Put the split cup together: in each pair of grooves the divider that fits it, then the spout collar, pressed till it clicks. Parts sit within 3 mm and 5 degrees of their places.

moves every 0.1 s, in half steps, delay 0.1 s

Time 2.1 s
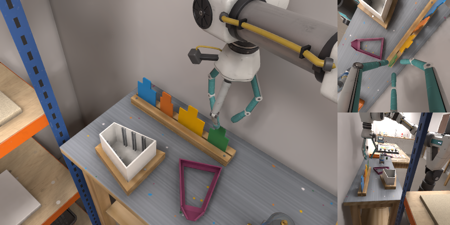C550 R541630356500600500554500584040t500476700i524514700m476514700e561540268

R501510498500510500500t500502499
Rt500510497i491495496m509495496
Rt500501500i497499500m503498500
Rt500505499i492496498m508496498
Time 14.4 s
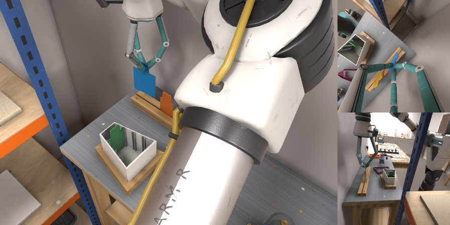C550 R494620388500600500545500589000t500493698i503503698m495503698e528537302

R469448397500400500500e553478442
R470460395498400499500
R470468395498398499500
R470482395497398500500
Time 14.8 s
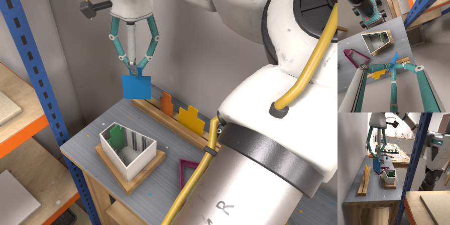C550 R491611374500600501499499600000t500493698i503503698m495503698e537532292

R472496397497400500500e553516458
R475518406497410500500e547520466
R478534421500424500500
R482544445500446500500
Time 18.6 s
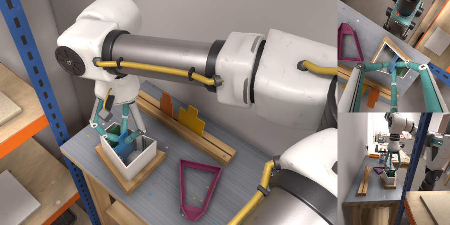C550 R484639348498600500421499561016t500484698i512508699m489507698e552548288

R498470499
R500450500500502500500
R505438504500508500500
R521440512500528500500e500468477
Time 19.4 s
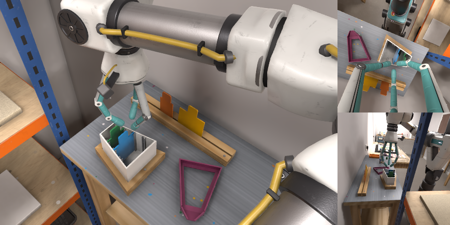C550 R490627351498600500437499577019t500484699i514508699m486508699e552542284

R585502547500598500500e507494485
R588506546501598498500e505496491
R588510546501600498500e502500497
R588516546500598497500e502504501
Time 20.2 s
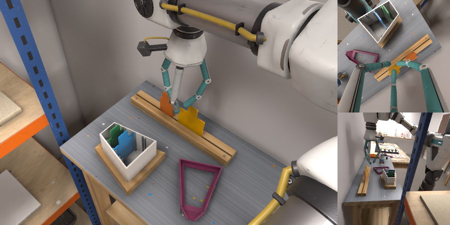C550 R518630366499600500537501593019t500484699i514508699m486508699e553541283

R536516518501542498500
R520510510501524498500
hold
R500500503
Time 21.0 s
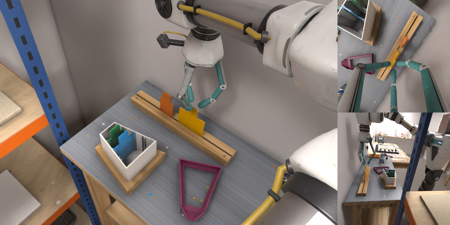C550 R526634370500600500563500577019t500484699i514508699m486508699e553542284

R499528502t500505500i496497500m504498500
R497528500
R495524496t500505500i496497500m504498500
R495516496t500504500i496498500m504498500
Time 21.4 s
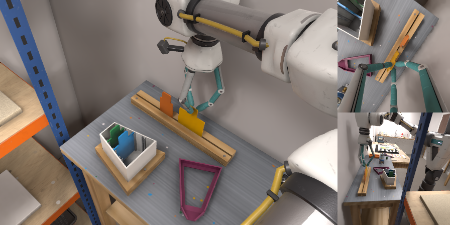C550 R526638371500600500563500578010t500489699i510506699m490506699e553544285

Rt500505500i496498500m504497500
R497504498t500499500i501500500m504497500
Rt500499500i501500500m504497500
Rm505497500
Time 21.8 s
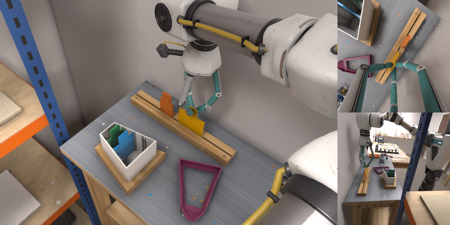C550 R526640370500600500563500578005t500491700i507505700m493505700e553545285

R497498500t500511496i488493495m510494495
Rt500520492i477487489m520488488
Rt500526489i470482484m528483483
Rt500524490
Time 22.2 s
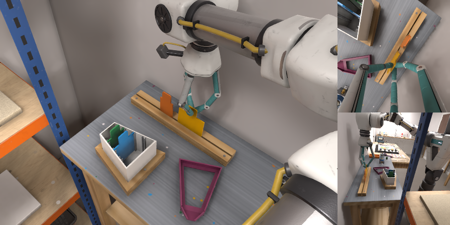C550 R526640370500600500563500578000t500493698i505504698m497503699e554545285

R497494500m527483484
R497484500i472483485
R497468500
R496442499e492478494
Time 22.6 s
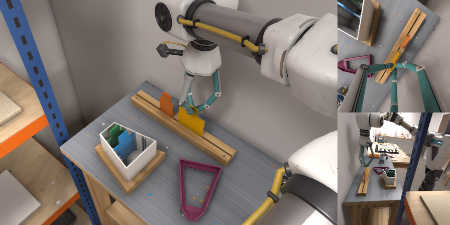C550 R526639370500600500563500578000t500493698i505503698m497503699e553545285

R494420495500496500500e489468491
R478410485498478499500
R461412472500456500500
R443428460498434499500
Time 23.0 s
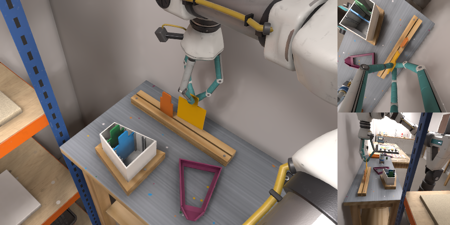C550 R525627369500600500558500581000t500493698i505503698m498503699e552540283

R430442450500418500500e506484477
R422458444500408500500e508490481
R419468441500402500500e510498485
R419476441498400499500e509502489
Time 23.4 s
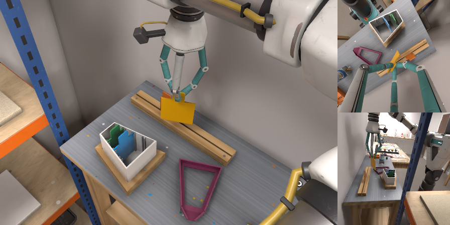C550 R514618362500600501517499598000t500493698i505503698m498503699e553537279

R419484441497400500500e508506493
R418490443497402500500e507508498
R418494443499404502500e506508499
R425498446500412500500
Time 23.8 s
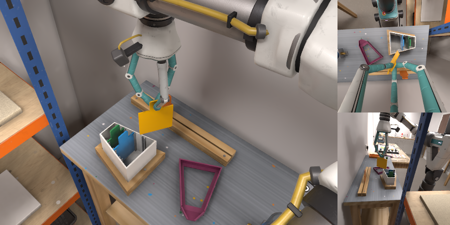C550 R501616352500600500463500593000t500493698i505503698m498503699e554537277

R435502454500422500500
R449506465500440500500
R463508476499456502500
R478506485
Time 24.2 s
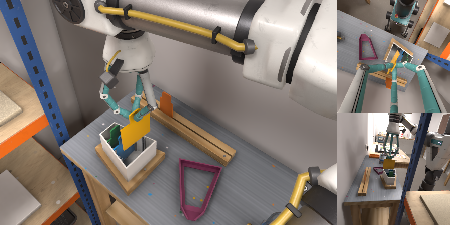C550 R491617345500600501428500570000t500493698i505503698m498503699e554538278

hold
hold
hold
hold
R496502499500502500500
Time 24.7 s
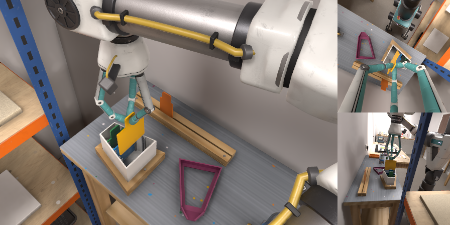C550 R490617344500600500423500564000t500493698i505503698m498503699e554539279

R496506499499504502500
R496516499
R497524500
R497538500
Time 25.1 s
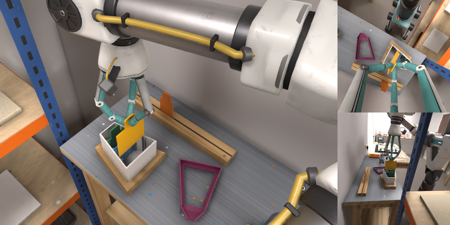C550 R490619344499600500424499565000t500493698i505503698m498503699e554540279

R497550500e508520506
R496562499
R498570499
R497572498
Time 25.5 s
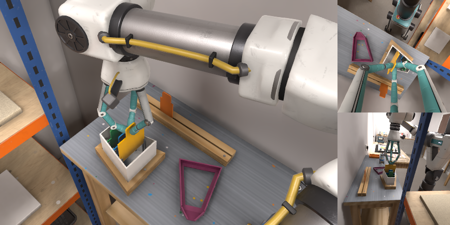C550 R490627344499600500425499566000t500493698i505503698m498503699e555543281

R498566499
R496550499
R496534499
R496518499
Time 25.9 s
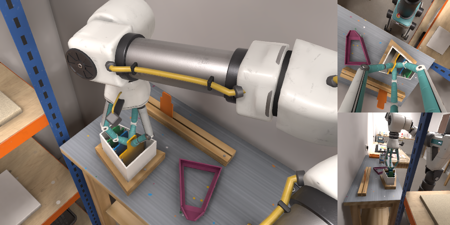C550 R490638344499600499425499566000t500493698i505503698m498503699e556548283

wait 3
Rt500512495i485491493m514491493
R497498500t500499500i500500501m500500501
Ri501500500m499500500
Rt500499500i501501500m499501500
R498498499t500499500i501501499m499501499
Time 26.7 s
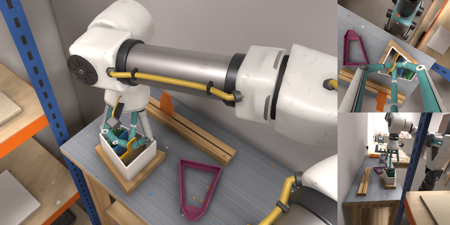C550 R489639344499600500425499566002t500491699i506504699m496504699e557549283

Rt500498500i502501500m498501500
Rt500493500i505502500m491504500
Ri506502500m491503500
Ri505502500
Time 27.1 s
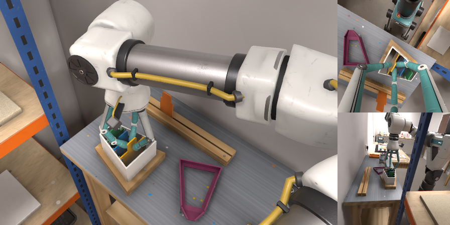C550 R490639344499600500425499566013t500486699i510506699m490507699e557549283

R497494500t500499501
R497482500i501501501
R497468500
R500452500e500476484
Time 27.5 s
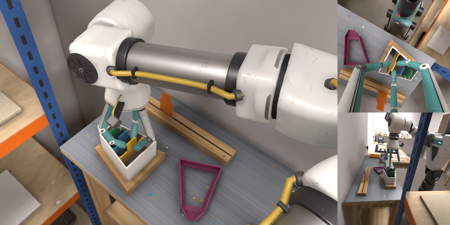C550 R490638344499600500424499566020t500483700i514508699m486509699e557549283

R508446496t500497500i502501500m497501501e503474477
R536458487t500492500i507504500m492504501e519484459
R569482478501502498500t500487500i512507500m488507501
R602512468t500484500i515508500m486508500
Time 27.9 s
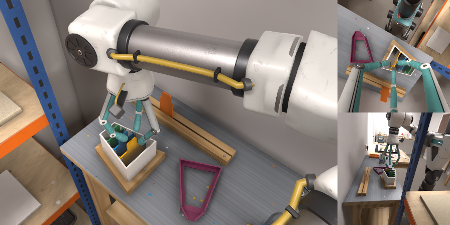C550 R491631344499600500425499566027t500480700i517510700m483510700e557545280

R627538462t500483500i515509500m485508500
R636560460500502497500t500483500i515509500m485508500e564552405
R635574458500504497500t500484500i515509500m485509500
R614584465t500484500i515508500m485509500
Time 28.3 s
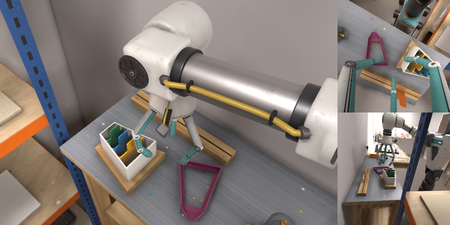C550 R510636338499600500425499566071t500457700i536521700m464520700e567551266

R589586471t500488499i511506499m489507499
R558576482
R533560488t500498500
R512538494
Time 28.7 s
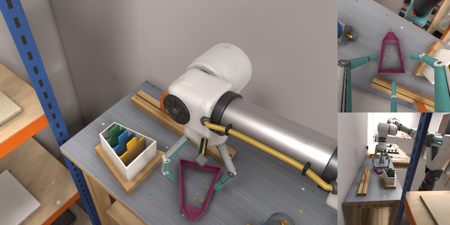C550 R527649333499600500426499567106t500441699i551529699m449530699e574560256

R502518497
hold
hold
hold
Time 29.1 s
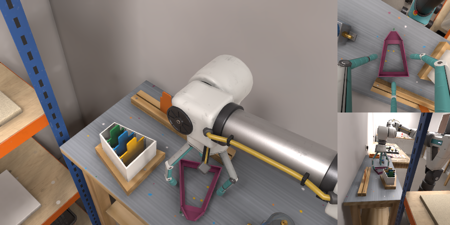C550 R529654333500600500426500567107t500440700i552530699m448530699e574563255

R497508500
R497520500e499508504
R497528500e502510501
R497530500t500503500i497498500m503498500
R498524499t500508500i492495500m508495500
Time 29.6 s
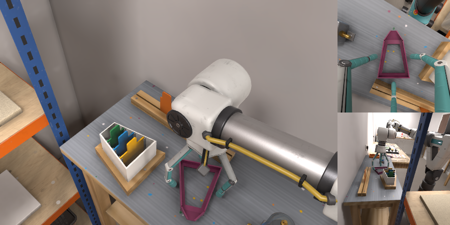C550 R529657333500600500426500568107t500440700i552530699m448530699e574564256

R498518499t500512500i489494501m511494501
Rt500512500i489494501m511494501
Rt500512500i489494500m510494500
Rt500506499i491495499m508495499
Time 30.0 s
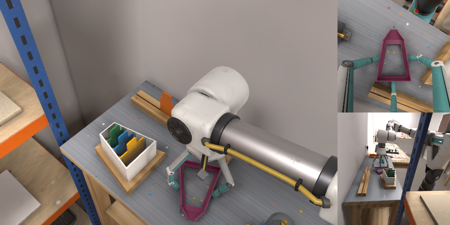C550 R529660333500600500426500567087t500450700i543525700m457525700e575565256

Rt500517497i476485495m523486495
Rt500529494i462477490m537478490
Rt500532494i460475489m540477489
Ri460475489
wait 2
R496482499i460474489
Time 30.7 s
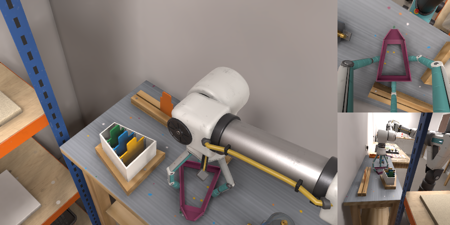C550 R529660333500600500426500567083t500452699i542525699m459524699e575565256

R494462501498504499500
R481428505500522500500
R466402511500544500500
R448390515500570500500e476432521
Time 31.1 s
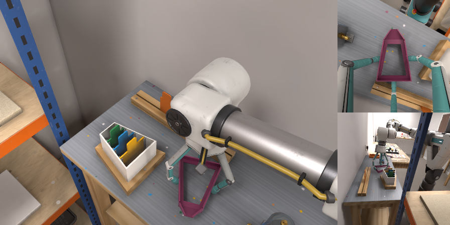C550 R528656333500600500428500570083t500452699i542525699m459524699e574563256

R434394519500590500500
R424404522498602499500
R420414524500608500500i461473489
R419426523500612500500e458434541
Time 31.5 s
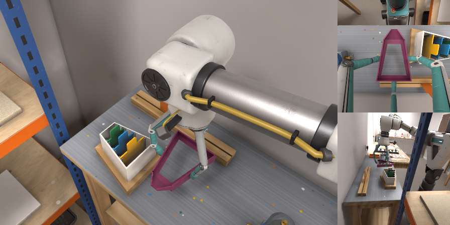C550 R518637336500600500472500596083t500452699i542525699m459524699e570552261

R419434523500614500500e452432541
R419444523500614500500e447432542
R417452524499614502500e445436541
R417464524499614502500e442440541
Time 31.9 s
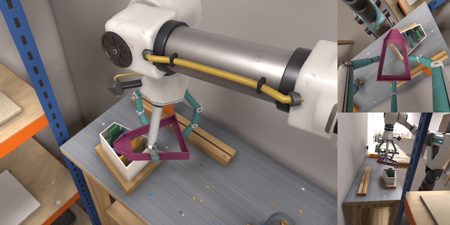C550 R505627340501600500534500594083t500452699i542525699m459524699e562541268

R419474523500614500500
R424494522500606500500
R432514518500594500500
R450530514502568501500
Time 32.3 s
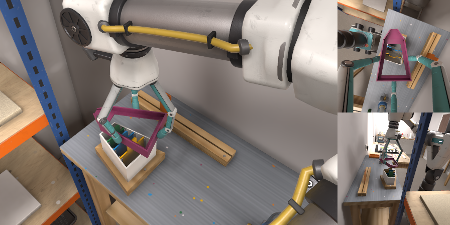C550 R493624344501600499582500558083t500452699i542525699m459524699e551531276

R468538508502544501500
R483530502
hold
hold
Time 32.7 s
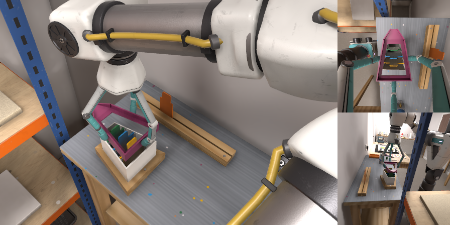C550 R488629345500600500593500537083t500452699i542525699m459524699e547530281

hold
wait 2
Ri461472489m538478490
R497502500
R498508499501502498500
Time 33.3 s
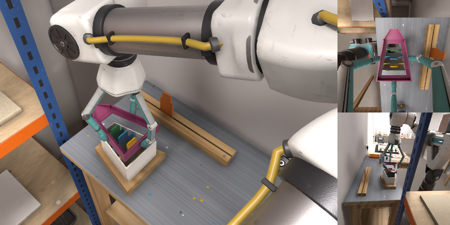C550 R488630345500600500593500535083t500452699i542525699m460524699e547530281

R498518499e499504504
R498528499e498508509
R497534500e499510512
R497534500
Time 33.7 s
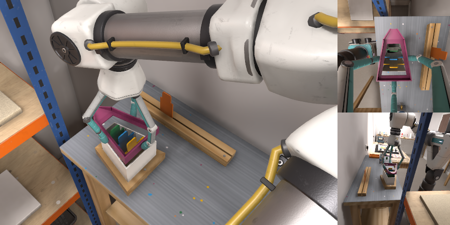C550 R488632345500600500594500535083t500452699i543524699m460524699e547530282

R497530500
R497524500
R496520499
R497518498
